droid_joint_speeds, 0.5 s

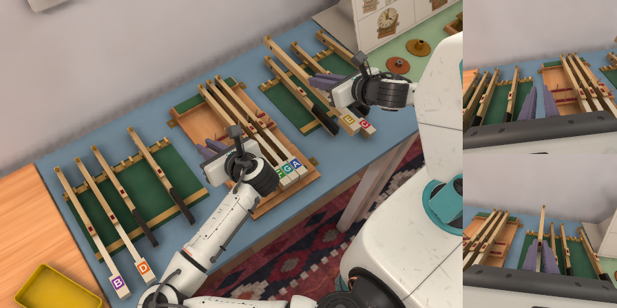R joints 47 46 -48 135 21 -97 -117, 522 -213 1004, 81 -7 -58, -8 -100 0, 12. L joints 63 42 -70 125 24 -85 -109, 556 136 979, 80 -5 -59, -7 -100 0, 17. Torso joints 353. Base. Camera 72 448 1870, 41 -33 -85, -63 -78 0

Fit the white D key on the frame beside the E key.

[0.28, -0.85, -0.43, -0.41, -0.37, -0.40, 0.14, 1.00, -0.12, 0.81, 0.17, 0.02, 0.35, 0.69, -0.30, 0.87, 0.001, 0.000, 0.000, 0.000]
